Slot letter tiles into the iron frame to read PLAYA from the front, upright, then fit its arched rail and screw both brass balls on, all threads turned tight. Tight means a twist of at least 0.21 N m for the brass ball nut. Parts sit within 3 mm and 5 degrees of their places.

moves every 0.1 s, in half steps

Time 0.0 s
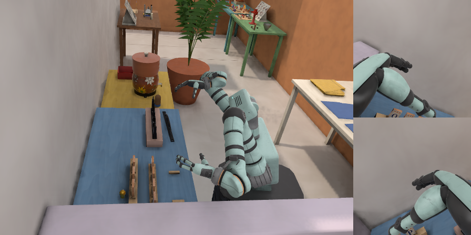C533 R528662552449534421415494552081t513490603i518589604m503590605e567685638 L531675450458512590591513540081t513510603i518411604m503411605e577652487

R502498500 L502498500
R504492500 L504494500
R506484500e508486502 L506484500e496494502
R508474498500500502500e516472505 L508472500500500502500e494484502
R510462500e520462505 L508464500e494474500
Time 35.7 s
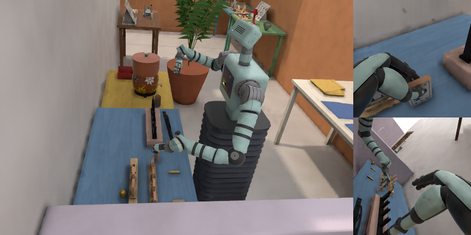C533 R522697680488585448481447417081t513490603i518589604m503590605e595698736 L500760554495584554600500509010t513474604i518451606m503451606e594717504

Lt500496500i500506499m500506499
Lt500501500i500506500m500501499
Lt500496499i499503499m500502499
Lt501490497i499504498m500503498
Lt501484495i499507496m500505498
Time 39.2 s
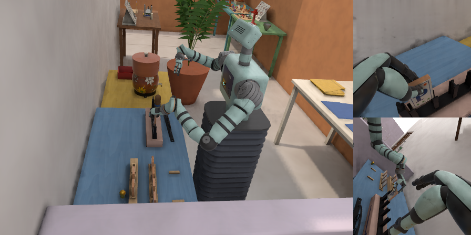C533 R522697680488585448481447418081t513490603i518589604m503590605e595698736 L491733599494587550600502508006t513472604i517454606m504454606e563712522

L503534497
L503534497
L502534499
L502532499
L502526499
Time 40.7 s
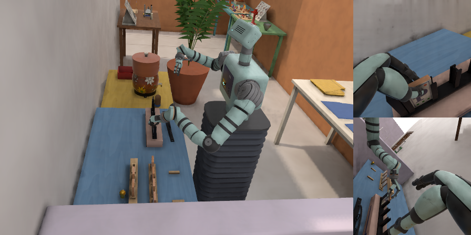C533 R522697681488585448481447418081t513490603i518589604m503590605e595698736 L491745599494586550600502508010t512475605i517452606m503452606e567716523

L501496498t500502500i500498500m500497500
Lt500505499i499493499m500493499
Lt500509499i500488499m501488499
Lt500509500i500488500m501488500
Lt500505500i501492500m500492500
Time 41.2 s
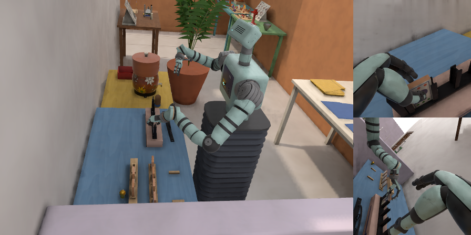C533 R522697681488585448481447418081t513490603i518589604m503590605e595698736 L491745599494586550600502508031t512483604i517440605m504440606e567716524

Lt500501500
hold
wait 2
L503492497
L503472497
L503448497
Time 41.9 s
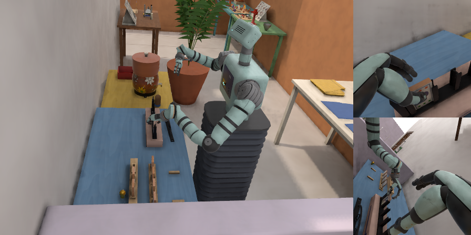C533 R522697680488585448481447418081t513490603i518589604m503590605e595698736 L491741599494586550600502508033t512483604i518438605m503438606e566716523

L502426484
L502416463
L505442433
L505474404501498498500
L504492391
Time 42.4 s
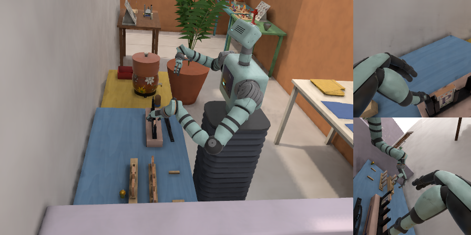C533 R522697681488585448481447418081t513490603i518589604m503590605e595698736 L492727582494586550600502509033t512483604i518438605m503438606e567709511

L506500390502498499500
L504502391
L504502391
L504502391501498498500
L503502393
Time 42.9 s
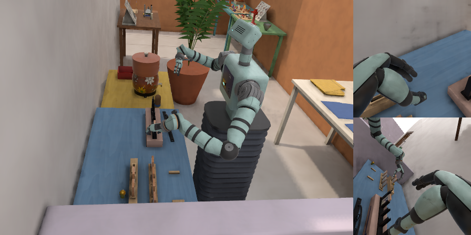C533 R522697680488585448481447418081t513490603i518589604m503590605e595698736 L493728551494586551599500510033t512483604i518438605m503438606e581701494

L505510393500498500500
L506524400500498500500
L504554428
L502582457
L503594482
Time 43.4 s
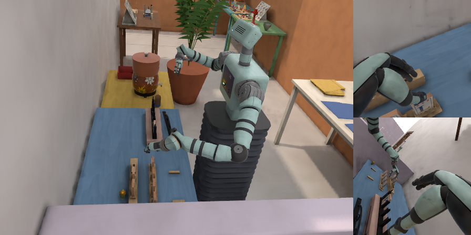C533 R522697680488585448481447417081t513490603i518589604m503590605e595698736 L494743531494586551599500511033t512483604i518438605m503438606e590699489

L503592497
L502570501500498500500
L504548501
L504524501
hold
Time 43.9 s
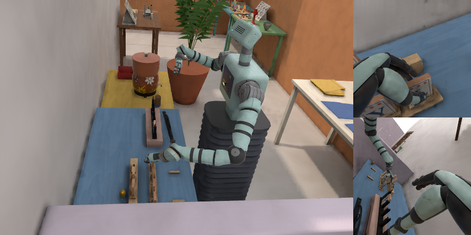C533 R522697680488585448481447417081t513490603i518589604m503590605e595698736 L494758531494585552599500512033t512483604i518438605m503438606e590707494

hold
hold
Lt500495500i500505500m500506500
hold
Lt500495500i500505500m500506499
Lt500496500i500505500m500506499
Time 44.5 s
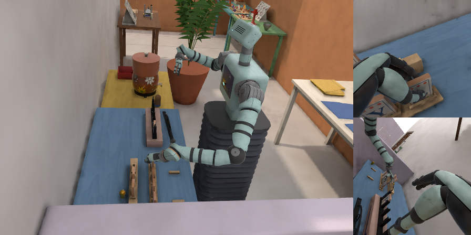C533 R522697680488585448481447417081t513490603i518589604m503590605e595698736 L494758531494586551599500512022t512478604i518443605m503444605e590707494

Lt500496500i500505500m500505500
Lt500496500i500505500m500505500
Lt500496500i500505500m500505500
Lt500496500i500505500m500505500
Lt500496500i500505500m500505500
